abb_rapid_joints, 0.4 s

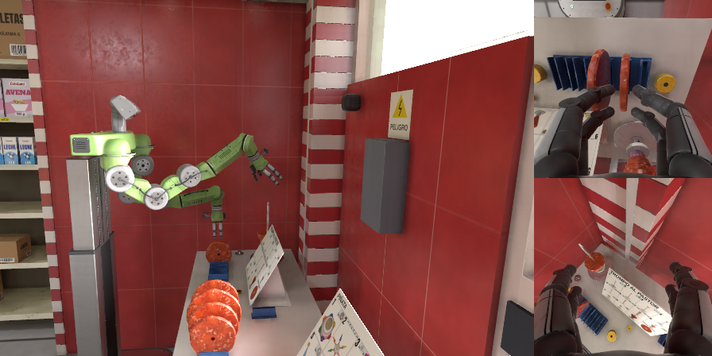R joints -18 56 53 16 46 -104 106, 740 79 554, 50 41 -76, 63 -78 0, 126, tips 18 -74 147, 18 74 147, -18 74 147, -18 -74 147. L joints 15 -28 90 36 46 -121 -63, 472 283 176, 3 -7 -100, 0 100 -7, 24, tips 19 20 147, 18 -20 147, -18 -20 147, -18 20 146. Torso joints 766. Base. Camera 538 -1669 864, 11 98 -17, 99 -11 1
T_ROB_R: MoveAbsJ [-18.1,55.6,52.6,16.4,46.4,-104.5,105.7], vmax, fine, tool0;
T_ROB_R: g_MoveTo 126.1;
T_ROB_R: Set_thumb [18.4,-73.9,146.7];
T_ROB_R: Set_index [18.4,73.7,146.7];
T_ROB_R: Set_middle [-18.4,73.7,146.7];
T_ROB_R: Set_ring [-18.4,-73.7,146.7];
T_ROB_L: MoveAbsJ [15.0,-27.8,90.5,35.7,45.5,-120.5,-63.1], vmax, fine, tool0;
T_ROB_L: g_MoveTo 23.9;
T_ROB_L: Set_thumb [18.7,20.2,146.9];
T_ROB_L: Set_index [18.4,-19.7,146.5];
T_ROB_L: Set_middle [-18.4,-20.3,146.5];
T_ROB_L: Set_ring [-18.4,20.3,146.5];
Set_torso [766.4];
Set_base [0.0,0.0,0.0];

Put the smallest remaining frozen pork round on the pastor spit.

T_ROB_R: MoveAbsJ [-18.1,55.6,52.7,16.4,46.4,-104.5,105.7], vmax, fine, tool0;
T_ROB_R: Set_thumb [18.4,-73.8,146.7];
T_ROB_R: Set_index [18.4,73.6,146.7];
T_ROB_R: Set_middle [-18.4,73.6,146.7];
T_ROB_R: Set_ring [-18.4,-73.6,146.7];
T_ROB_L: MoveAbsJ [14.7,-26.6,85.3,36.4,42.2,-115.1,-65.9], vmax, fine, tool0;
T_ROB_L: g_MoveTo 21.1;
T_ROB_L: Set_thumb [18.7,18.2,146.9];
T_ROB_L: Set_index [18.4,-17.7,146.5];
T_ROB_L: Set_middle [-18.4,-17.3,146.5];
T_ROB_L: Set_ring [-18.4,18.3,146.4];
